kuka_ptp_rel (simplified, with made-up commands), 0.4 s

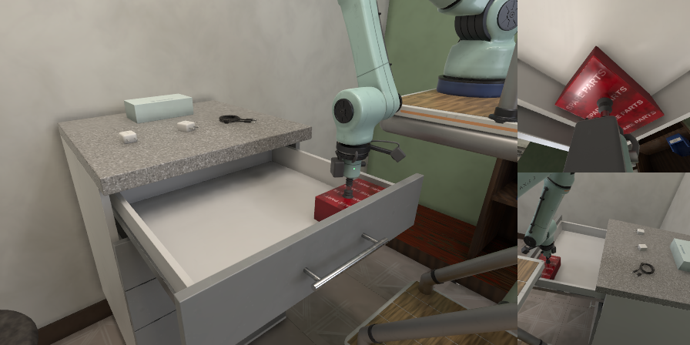R joints -61 62 27 125 -98 24 120, 296 405 60, 0 0 -100, 81 -58 0, 40. Camera -81 945 393, 73 -56 -40, -61 -79 -1

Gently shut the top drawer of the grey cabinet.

PTP_REL {A1 -5.11, A2 -6.88, A3 3.00, A4 0.17, A5 15.42, A6 8.16, A7 -10.83}
